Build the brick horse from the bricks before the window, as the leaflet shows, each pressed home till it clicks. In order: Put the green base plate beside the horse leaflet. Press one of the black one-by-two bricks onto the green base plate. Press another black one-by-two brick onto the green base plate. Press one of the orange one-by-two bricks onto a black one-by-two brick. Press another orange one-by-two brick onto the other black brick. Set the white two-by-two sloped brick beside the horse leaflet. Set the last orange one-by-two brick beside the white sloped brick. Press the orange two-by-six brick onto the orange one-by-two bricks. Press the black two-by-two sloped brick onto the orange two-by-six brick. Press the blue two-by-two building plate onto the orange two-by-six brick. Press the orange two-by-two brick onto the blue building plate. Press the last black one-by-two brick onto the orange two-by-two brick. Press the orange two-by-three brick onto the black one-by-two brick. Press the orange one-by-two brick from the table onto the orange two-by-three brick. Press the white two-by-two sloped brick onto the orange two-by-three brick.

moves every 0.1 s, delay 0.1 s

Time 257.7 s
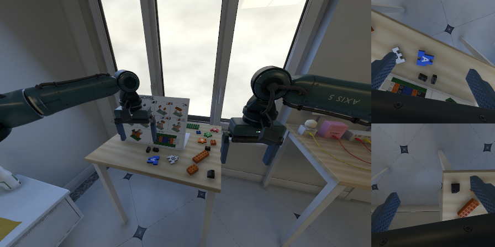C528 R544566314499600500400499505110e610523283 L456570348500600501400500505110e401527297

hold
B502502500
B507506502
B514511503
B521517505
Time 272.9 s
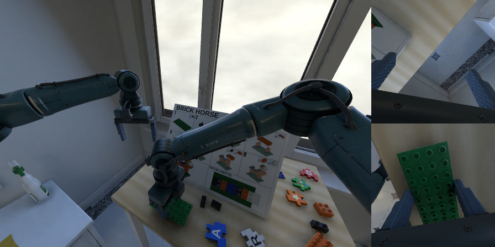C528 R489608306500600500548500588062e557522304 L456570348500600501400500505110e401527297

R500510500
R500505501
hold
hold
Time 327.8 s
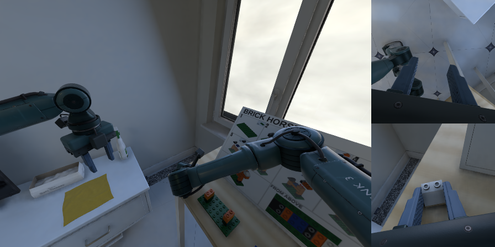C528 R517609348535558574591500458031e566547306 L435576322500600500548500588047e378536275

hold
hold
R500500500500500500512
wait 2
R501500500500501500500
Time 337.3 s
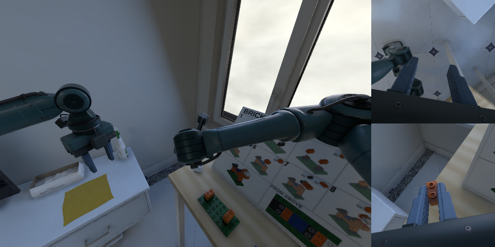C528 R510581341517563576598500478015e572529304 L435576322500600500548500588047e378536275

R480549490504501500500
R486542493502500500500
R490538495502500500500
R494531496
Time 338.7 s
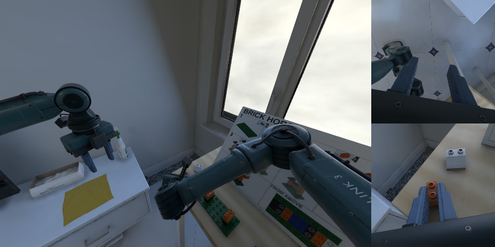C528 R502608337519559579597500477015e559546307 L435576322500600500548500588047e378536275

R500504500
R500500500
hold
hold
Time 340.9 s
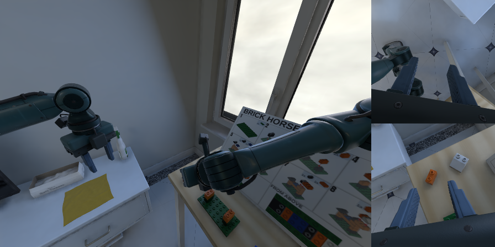C528 R510588324473579555589499546046e597524293 L435576322500600500548500588047e378536275

R534493491489468493500e545486461
R534493493490470492500
R535493493492469491500
R537493492493467490500
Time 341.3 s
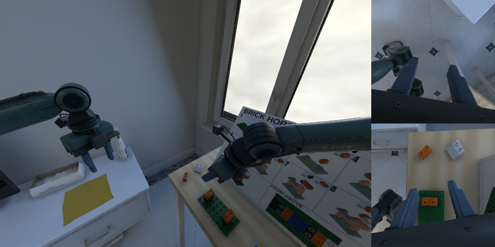C528 R525585320463589528560499580046e613521279 L435576322500600500548500588047e378536275

R540493491493465488500
R542493492495465487500
R543493492496464486500
R544493493498465485500
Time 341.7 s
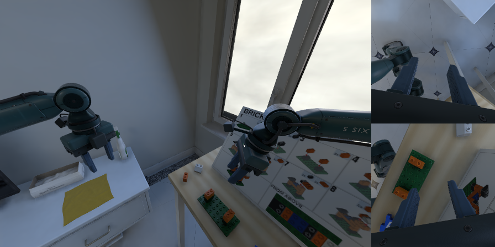C528 R542582316471596504513500599046e619524273 L435576322500600500548500588047e378536275

R544492494500464485500e504496492
R544492495502465485500e505495490
R543492496503466486500e507497488
R538494497504470488500
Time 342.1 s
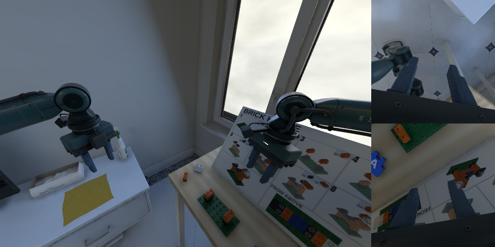C528 R560578314491600497464499593046e622523268 L435576322500600500548500588047e378536275

R531495498504476490500
R517497499503486494500
hold
R501500500
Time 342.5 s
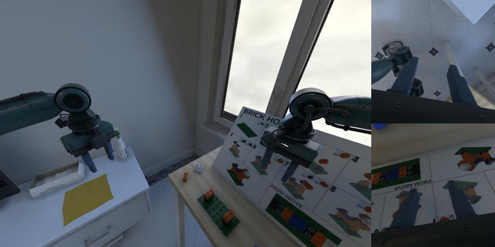C528 R568577313500600500443500582046e624524264 L435576322500600500548500588047e378536275

hold
B500500499
B498500493
B496500482
R500500500 B493500467
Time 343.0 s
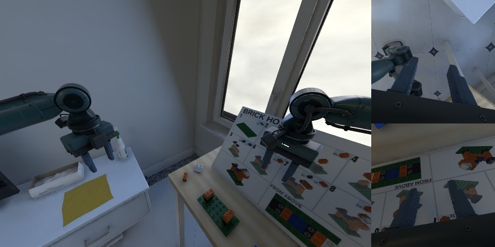C528 R568577313500600500443500582046e624524264 L435576322500600500548500588047e378536275

B490501454
B487501444
B485501435
B484501428
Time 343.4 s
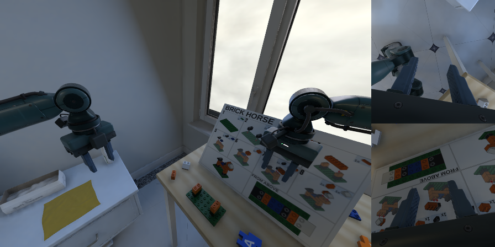C528 R568577313500600500443500582046e625524260 L435576322500600500548500588047e379536277

B483502423
B483502422
B483502423
B484502427
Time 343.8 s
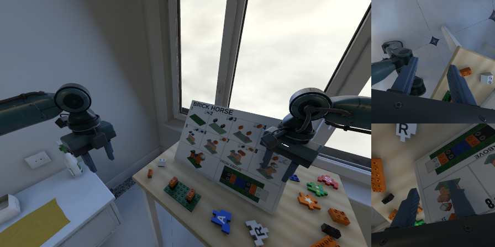C528 R568577313500600500443500582046e625524260 L435576322500600500548500588047e379536278

B485501434
B487501443
B490501455
B493501466
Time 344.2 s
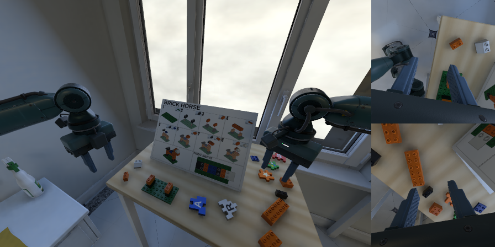C528 R568577313500600500443500582046e624524262 L435576322500600500548500588047e378536277

B496500479
hold
hold
hold
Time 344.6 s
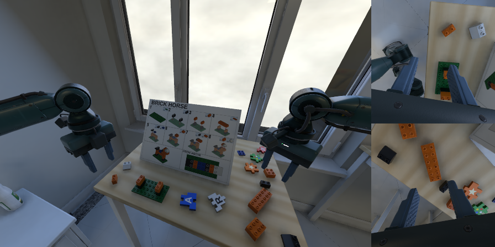C528 R568577313500600500443500582046e624524264 L435576322500600500548500588047e378536275

hold
hold
R500508500 L501492495
R500518499 L501484489
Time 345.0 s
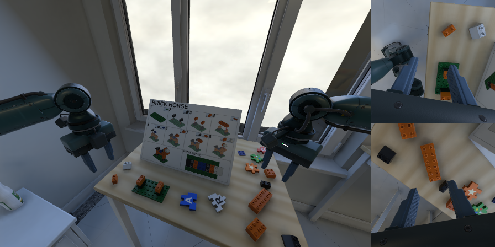C528 R568577313500600500443500582046e624525265 L435576322500600500548500588047e378535275

R501527499 L502475484
R501530499 L502470481
R501533499 L503464477
R501532499 L503462474
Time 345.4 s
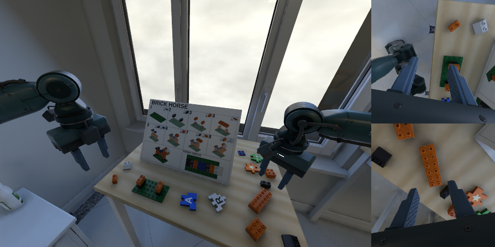C528 R568590313500600500443500582046e625529265 L436562313500600501548499588047e377532273

R501528500 L503463475
R501521500e500504502 L503468479e502485496
R500512500 L502473483e502483495
R500504500 L501479486e501485494
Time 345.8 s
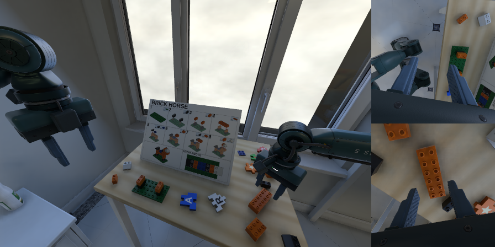C528 R569599313500600500444500583046e625531266 L437550305500600501548499588047e377526271

L501489492
hold
hold
hold
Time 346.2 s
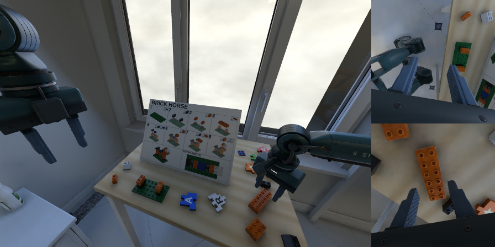C528 R569600313500600500444500583046e625532266 L437546302500600500548500588047e377524270

R496509497
R492518495
R494523496
R498521499
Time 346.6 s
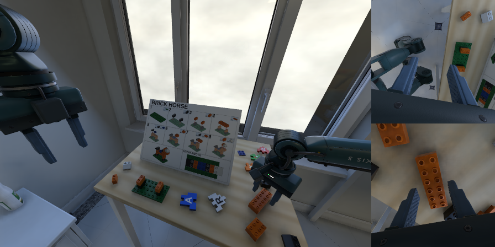C528 R566606312500600500443500582046e624533268 L437546302500600500548500588047e378524270

R500516500 L500499500
R500509500
hold
hold
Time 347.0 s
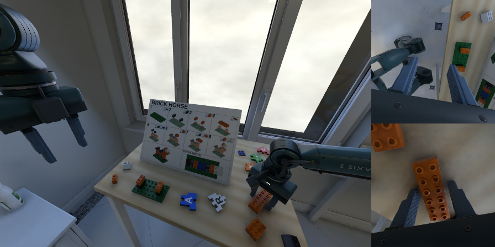C528 R566610312500600500444500583046e624535269 L437546302500600500548500588047e378524270

hold
R500500500500500500460
R500500500500500500460
R500500500500500500460
R500500500500500500465
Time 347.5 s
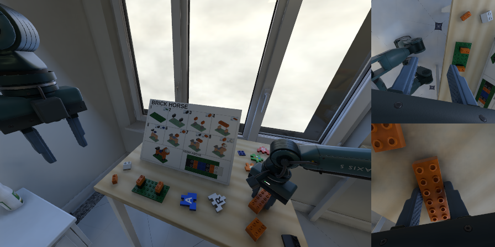C528 R566610312500600500444500583031e624535269 L437546302500600500548500588047e378524270

hold
hold
R499494500
R498483500
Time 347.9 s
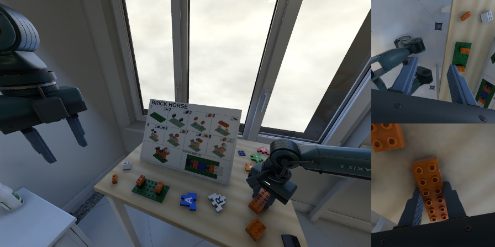C528 R566609311500600500444500583031e624535269 L437546302500600500548500588047e377524270

R489475502500503500500
R475473503500509500500
R459476505500514500500e475481529
R446483506500516500500e465480538
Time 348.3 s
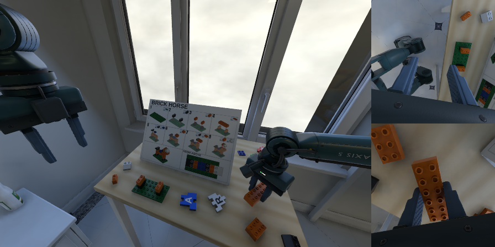C528 R554598313500600500456500590031e619529275 L437546302500600500548500588047e378524270

R439488508500517500500e456483542
R435491508500518500500e450487541
R436492507500518501500e446490536
R434492507500519501500e445491531
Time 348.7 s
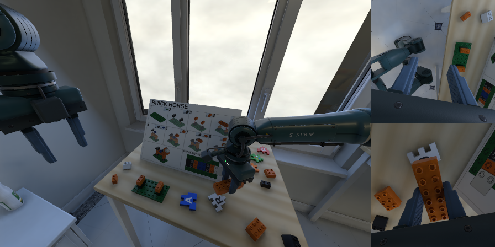C528 R527594317500600500481501598031e598523292 L437546302500600500548500588047e378524270

R435492508501519501500e442492526
R436492508501518500500e441495521
R435491508501518501500e440495515
R435492508501518501500
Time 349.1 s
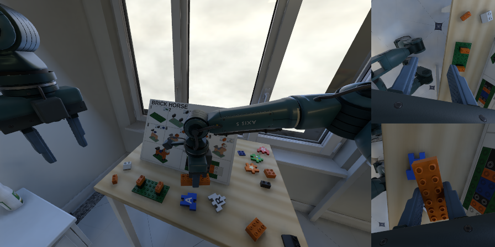C528 R503591320500600499504501600031e573520301 L437546302500600500548500588047e378524270

R436492508501518501500 L500500500
R438493508501518500500
R443497508501515501500
R453503507501511501500
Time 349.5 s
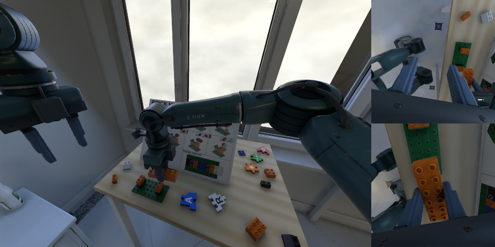C528 R474588323500600500531500595031e547522303 L437545302500600500548500588047e378524270

R470509505501507501500
R486514503
R497514502
R501510502
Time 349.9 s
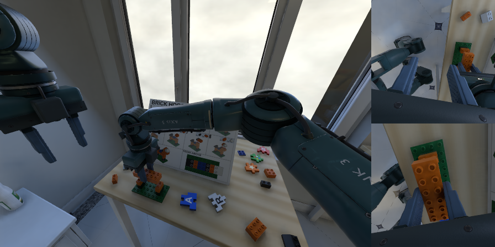C528 R468593324500600500535500594031e538526302 L437545302500600500548500588047e378524270

R502505501
hold
hold
hold
R500503500
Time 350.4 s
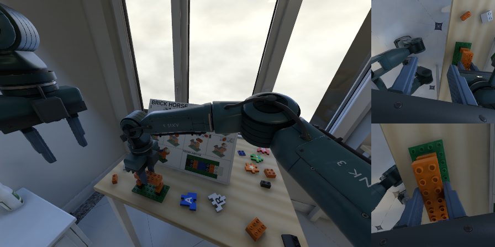C528 R468594324500600500535500594031e539526302 L437546302500600500548500588047e378524270

R501506500500499500500
R501507500
R500505500
R500503500
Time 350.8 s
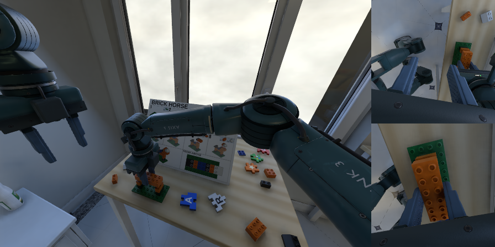C528 R469596324500600500534500594031e539527302 L437545302500600500548500588047e378524270

hold
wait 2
R500500500
R500501500500500501500
R500503500
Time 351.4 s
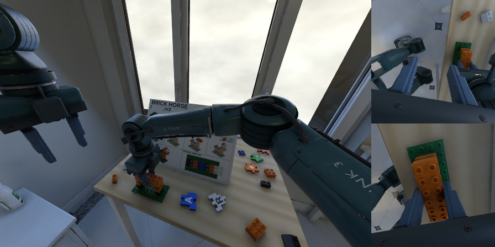C528 R469597324499600500534500594031e539528303 L437546302500600500548500588047e378524270

R500505500
R500509500
R500513500
R500514500
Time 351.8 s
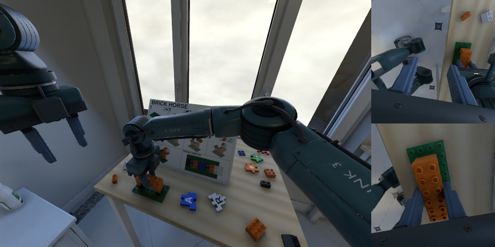C528 R469599324499600500534500594031e539529303 L437545302500600500548500588047e377524270

R500516500
hold
R500515500
R500508500
R500501500
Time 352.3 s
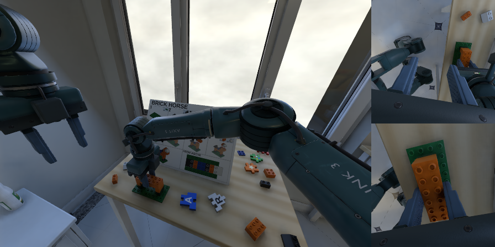C528 R469599324499600500534500594031e539529303 L437546302500600501548500588047e377524270

R500500500
hold
hold
hold
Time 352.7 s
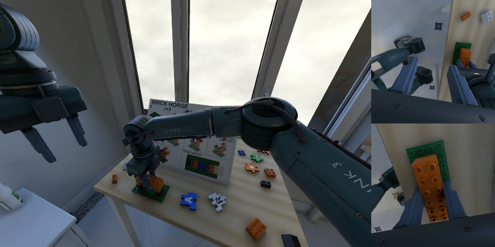C528 R469599324499600500534500594031e539528303 L437545302500600500548500588047e378524270

R500500500500500500510
hold
hold
hold
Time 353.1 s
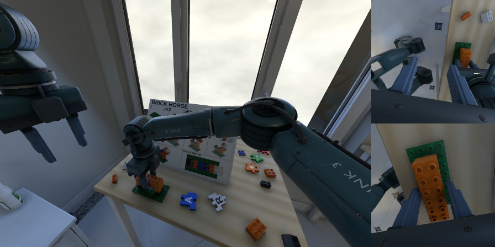C528 R469599324499600500534500594041e539529303 L437545302500600500548500588047e378524270

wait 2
R500498500
R500488500
R502479500500500500505 L502501500
R515480498 L511504499499500499500
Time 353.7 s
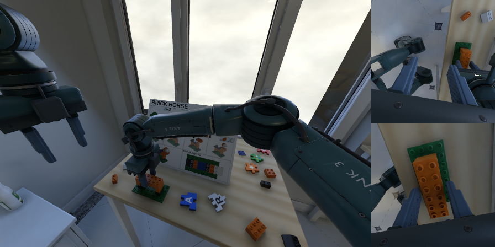C528 R469594324499600500534500594041e540526302 L437546302500600500548500588047e378524270

R531488496500499501500e533484502 L522509497498499498500
R546492495 L534513496498498496500
R555494494500499502500 L543517494498498495500
R560496493500498502500 L552520493498498495500e520491525
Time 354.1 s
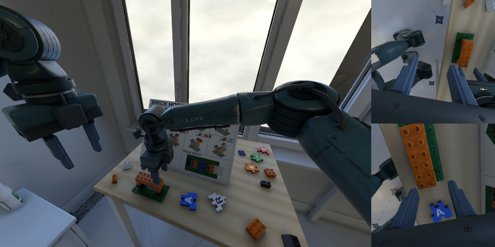C528 R489589321496600501532500595046e559520303 L453552300505600497546500589047e382522276

R562497492500498502500 L559523493497497494500e526490529
R563498492500498502500 L562524492497497493500e530492531
R563498493500498501500 L562525492497497493500e534497533
R563498495500498502500 L562525492497497493500e538499533
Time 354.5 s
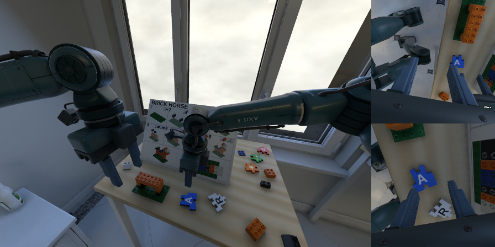C528 R515588318493600502529500596046e585518297 L478562296514599493542500591047e395519289

R563499497500498503500 L563525492497497493500e542500532
R563499501500497503500 L564524493497497493500e545502530
R562500505501497503500 L563524493498497492500e547504526
R561501511501497505500 L563524493498497492500e548507523
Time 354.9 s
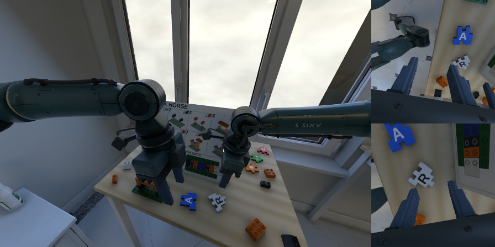C528 R541588319487599504526500597046e610522282 L504572293524597490538500592047e414520302

R560502516501496506500 L563524493498497492500e550509520
R557503523501495507500 L563524494498497493500e552511517
R552504529502495508500 L562524494498497493500e553513513
R548506536502494508500 L562525494498497492500e552515509
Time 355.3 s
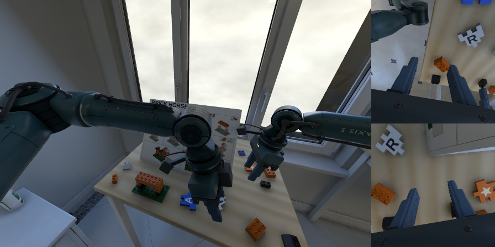C528 R562589327477597504520501598046e623530269 L528581290532594487535501594047e436524309

R544508541502494507500 L562524494498497492500
R541510547501493503500 L562524494498497492500
R535513550500492497500 L562523493498497493500
R520517553500491486500 L555521493499497493500e544518495
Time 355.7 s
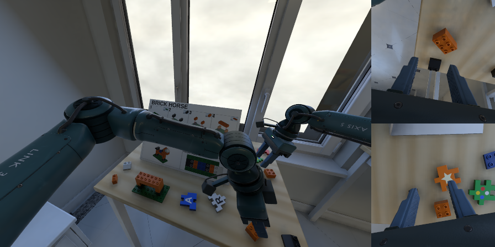C528 R580594346472596502510501599046e620535275 L553591287542590485531501595047e457533310

R504517554500492477500 L548518494499498494500e537515493
R492508551500496478500 L538514494500498495500e532512492
R487499544500501485500 L528511495e523509493
R488500533501503492500 L516506498e512506496
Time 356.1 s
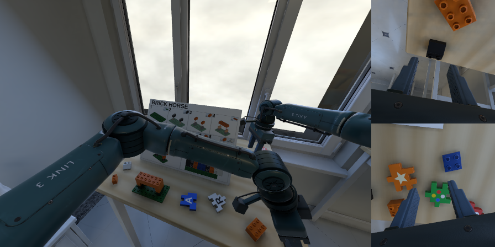C528 R580598366497600499505501600046e599534294 L570598283548587485529500596047e471538307

R489505523501503496500 Le506502498
R493506512
hold
L500500500
